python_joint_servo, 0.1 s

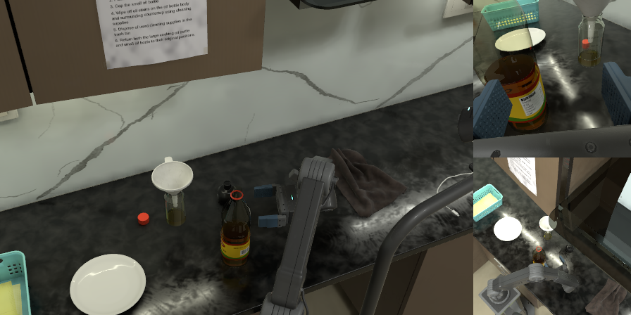R joints 42 42 100 69 103 -148, 358 -119 138, 31 95 -4, 95 -30 5, 94. Camera -607 398 1336, 67 -30 -68, -40 -92 2
arm.servo_j([0.728, 0.737, 1.737, 1.210, 1.790, -2.577])
arm.gripper.move(0.094)

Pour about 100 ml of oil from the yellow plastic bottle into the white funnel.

arm.servo_j([0.778, 0.701, 1.842, 1.133, 1.835, -2.620])
